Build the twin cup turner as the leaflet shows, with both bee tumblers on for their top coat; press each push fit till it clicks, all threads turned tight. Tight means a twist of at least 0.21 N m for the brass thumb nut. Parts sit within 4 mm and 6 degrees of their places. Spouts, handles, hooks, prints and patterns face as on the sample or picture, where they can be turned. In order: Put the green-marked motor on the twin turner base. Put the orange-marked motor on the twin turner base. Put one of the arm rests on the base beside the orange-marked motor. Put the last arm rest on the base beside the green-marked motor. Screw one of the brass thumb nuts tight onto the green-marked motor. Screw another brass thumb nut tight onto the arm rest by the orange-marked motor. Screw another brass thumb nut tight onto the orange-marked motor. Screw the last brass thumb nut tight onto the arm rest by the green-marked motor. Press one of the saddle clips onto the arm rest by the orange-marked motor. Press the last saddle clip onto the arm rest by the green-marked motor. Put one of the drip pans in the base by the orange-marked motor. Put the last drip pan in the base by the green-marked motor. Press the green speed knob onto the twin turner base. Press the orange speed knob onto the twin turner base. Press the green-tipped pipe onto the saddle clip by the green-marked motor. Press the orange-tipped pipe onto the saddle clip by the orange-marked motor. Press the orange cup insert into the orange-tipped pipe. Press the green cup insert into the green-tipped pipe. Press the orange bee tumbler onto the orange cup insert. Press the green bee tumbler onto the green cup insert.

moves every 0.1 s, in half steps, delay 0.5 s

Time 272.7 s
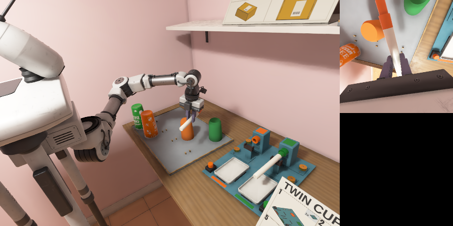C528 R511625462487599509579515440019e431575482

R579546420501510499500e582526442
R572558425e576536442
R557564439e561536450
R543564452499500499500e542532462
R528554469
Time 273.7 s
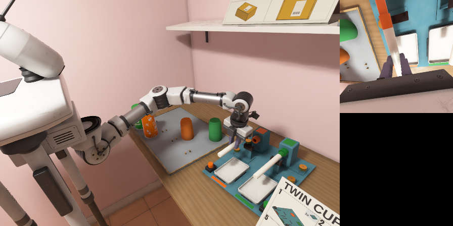C528 R552642421490599513557516419019e477585456

hold
R501502501
R504506504500502500500
R507506504
R509504505
R509502505
R509502505
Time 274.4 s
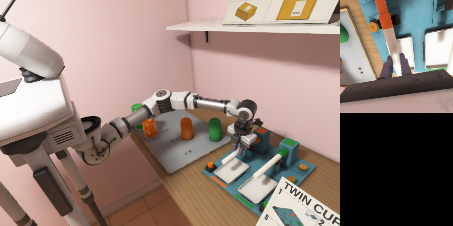C528 R554648419491599512557515420019e479588454

R509500505
R507500507
R509500508
R510500506
R510500506
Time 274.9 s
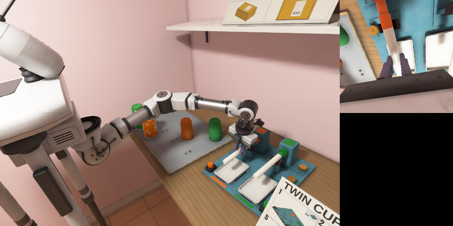C528 R556649420491599512557515419019e480589453

R509498508
R509498508
R510500506
R510500506
R509500505
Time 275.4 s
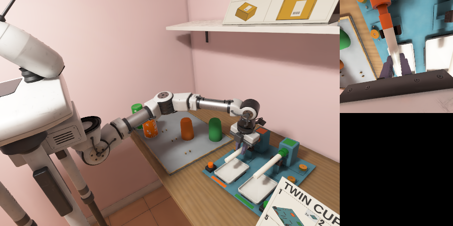C528 R558649422491599512557515419019e481590452

R507498507
hold
hold
R503498503
R500500500500500500512
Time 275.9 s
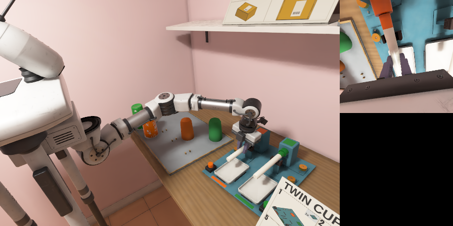C528 R560649423491599512557515419019e482590450

hold
hold
hold
hold
hold
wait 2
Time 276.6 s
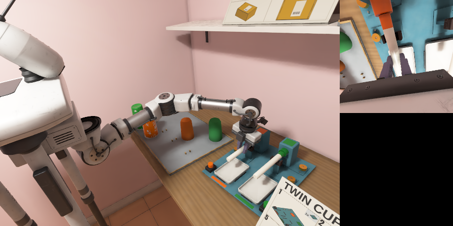C528 R560649423491599512557515419019e482591451

R499476501e499482499
R497452503500498500500e496472499
R492432509496494499500e488466508
R484428518490490499500e481468518
R473436530489486501500e471474530
R464454543486484501509e457484545
R450474562483480501500e443500564
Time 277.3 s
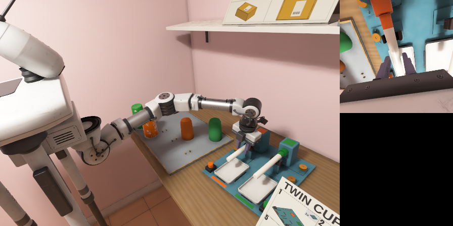C528 R560647423490599512557516419031e482589450

R438488579479474503526e424510577
R430496588476472503500e418514577
R429498589476472506540e422518567
R430494588475472507528e425520557
R431492589476472508529e429516547
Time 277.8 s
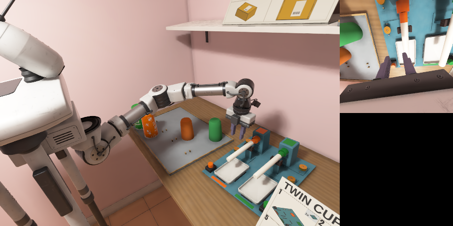C528 R555631430490599503564509424031e475582457

R432490592476472508500e432518541
R432492592477474511500e437514532
R432496592477474511500e443496524
R433498590478474513500e451496518
R433504590478474515500e464502513
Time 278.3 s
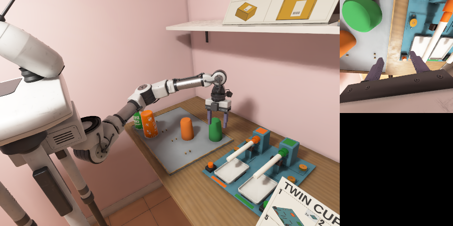C528 R537629452489597480581497442075e454586475

R437514589478478515500e475502507
R445524580485484511500e479506505
R453530565492490506500e485518508
R467532543495496503500e488522505
R479528527e492516503
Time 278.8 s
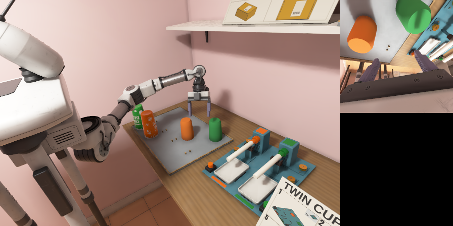C528 R519627477489589457594495465090e438587484

R491518510e496506502
R497506503501500501500
hold
hold
R498518490
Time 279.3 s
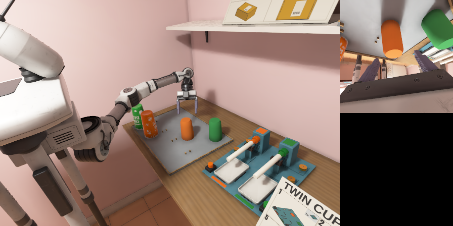C528 R505633496488582444598499479090e433591486

R496538480
R494552473
R496556472
R494552473e476524506
R494546476e480516504
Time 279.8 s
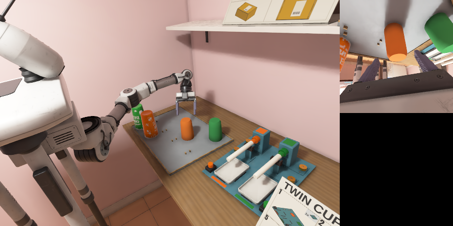C528 R504635498488582444598500479090e432592486

R496534483e487510502
R498524487
R498512493
hold
hold
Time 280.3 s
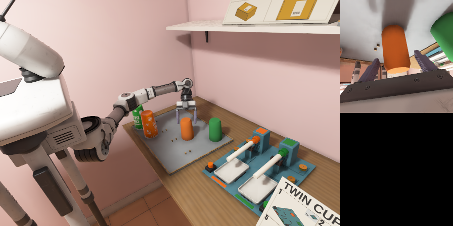C528 R503648491488582444598500479090e427598488

R501500501500500500460
R501500501500500500460
R500500500500500500460
hold
hold
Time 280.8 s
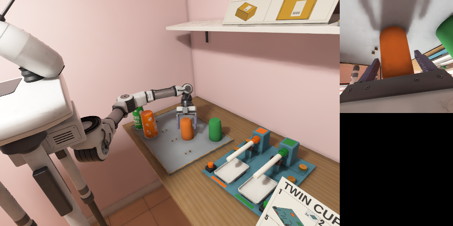C528 R502653488488582444598500479090e425600488

R500500500500500500460
R500500500500500500490
R500500500500500500490
R500500500500500500490
hold
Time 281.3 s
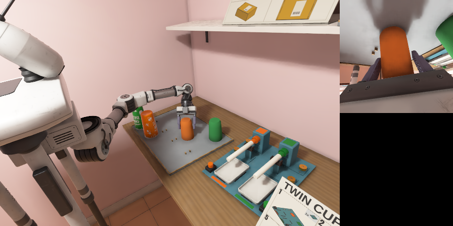C528 R502653488488582444598500479071e425600488

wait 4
R503488484501500499500
R507474466504502496500
R512468441512504487500e469476505
R518470420518508476500e453470504
R517474408528512469500e449466503
R517478406533514463500e453468501
R516482404537516461500e459462498
R513486402539518462500e473456494
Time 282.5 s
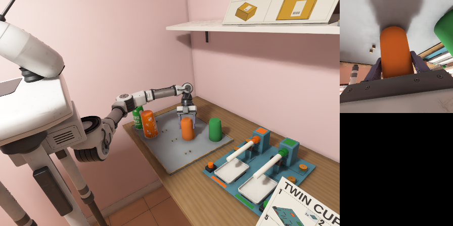C528 R503651485488583445598499478070e423599489

R508490400540518464500
R508490400542518465500
R508492400545518468500
R508496400545518471500
R510498402547518472500e585470482
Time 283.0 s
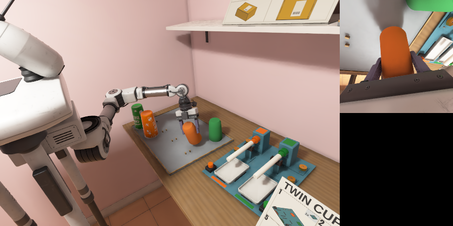C528 R507645461510595470591480465070e411590489

R514498403548516473500e620482473
R520496403548514473500e651494457
R526496405550514475500e672504434
R533502406550512477500e680500406
R539508411546510479500
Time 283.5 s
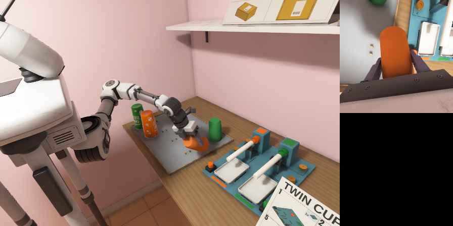C528 R510642435537593505576473440070e416576486

R543516431536508484500
R541524457522504490500
R536530481511502497500
R528528498505502497500
R516518503
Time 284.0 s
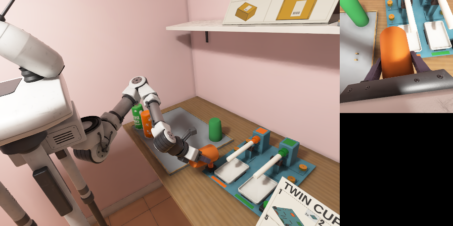C528 R516642409560571537561489422070e456574471

R506506503500500500500
hold
hold
R503500503
R507500507500498500500
